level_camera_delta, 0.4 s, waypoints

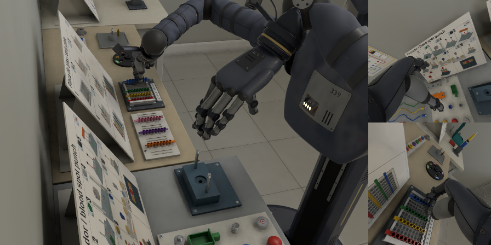R -95 692 1114, -2 100 6, -31 -6 95, 4, tips 15 37 124, 23 56 125, 6 56 125, -10 42 56, -22 42 51. L 109 407 545, 0 100 0, 87 0 49, 96, tips 15 12 123, 21 -106 124, 4 -106 125, -13 -107 122, -28 -104 102. Camera 742, 5 61 79, 100 -8 0

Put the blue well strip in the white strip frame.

R500507501500500500496t501513495i499494498m499495498r499500500l501499501 L500500500500500500500
